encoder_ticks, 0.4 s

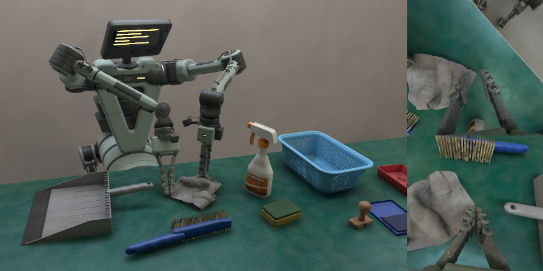R joints 116 9 -126 84 -96 58 -91, 705 -18 21, 55 -10 -83, -18 -98 0, 1. L joints 110 26 -115 74 115 -81 92, 637 130 33, -3 -4 -100, -77 64 0, 27. Torso joints 220. Camera 1557 -295 595, -83 38 -40, 40 92 4
3369,2148,609,3006,953,2703,1010,1,3304,2344,743,2889,3358,1128,3096,27,220

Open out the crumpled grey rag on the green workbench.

3368,2148,609,3004,954,2704,1009,0,3288,2345,741,2894,3346,1144,3096,27,220
